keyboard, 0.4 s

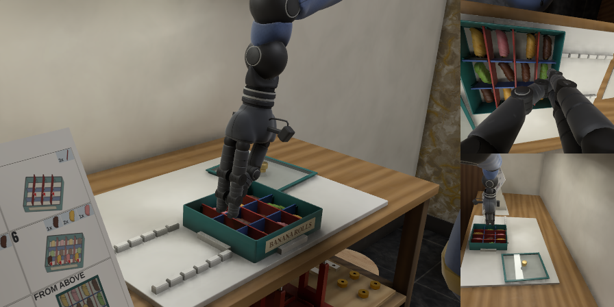R 42 440 978, -12 98 -13, -68 -18 -71, 0, tips 0 24 172, 15 29 192, -15 28 191. Base. Camera 533, 2 34 94, 100 -5 0

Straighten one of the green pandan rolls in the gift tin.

> d4 f11 w5 k3 l4 thumb 0 -3 2 index 0 -5 -1
